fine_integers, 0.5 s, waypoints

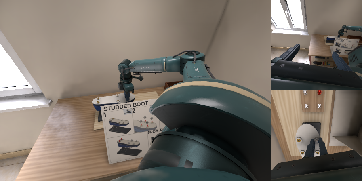R 426 -455 176, 1 1 -100, -86 51 0, 15. L 266 311 600, 64 -62 -45, -74 -66 -13, 110. Base. Head -54 38. Camera 80 -70 633, 46 -64 -62, -81 -59 0
42625,-45459,17625,-15572,27173,57,1538,26635,31068,60022,21801,-10765,14262,11000,0,0,0,-9432,6627

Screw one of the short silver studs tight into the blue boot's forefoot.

42627,-45458,17650,-15226,27367,46,3074,26644,31063,60019,21801,-10762,14261,11000,8,9,-3,-9430,6627
